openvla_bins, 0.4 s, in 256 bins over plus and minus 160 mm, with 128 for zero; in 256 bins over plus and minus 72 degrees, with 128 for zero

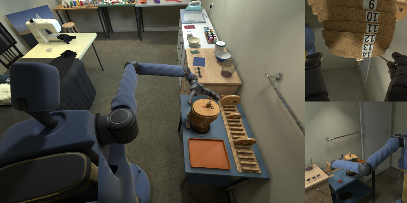R 367 -6 1013, 13 72 -68, 99 -14 5, 152, tips 0 -104 169, 15 108 167, -15 103 171. Base. Camera 1060, -5 -64 -77

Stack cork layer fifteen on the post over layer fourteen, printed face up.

158 80 134 152 128 124 255 128 128 128 128 124 130 128 128 128 128 128 128
